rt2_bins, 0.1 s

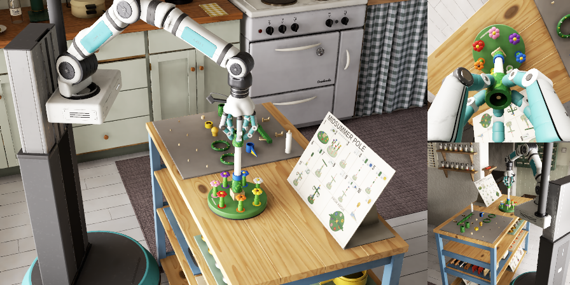R 655 -213 1074, -1 0 -100, 91 41 -1, 31, tips 0 -24 146, 21 -8 145, 14 18 145, -14 18 145, -22 -7 145. Base. Camera 740 -1981 2073, -8 86 -50, 100 9 -1

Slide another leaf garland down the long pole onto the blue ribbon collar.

0 128 128 119 128 128 128 230 128 128 128 128 128 128 128 128 128 128 128 128 128 128 128 128 128 128
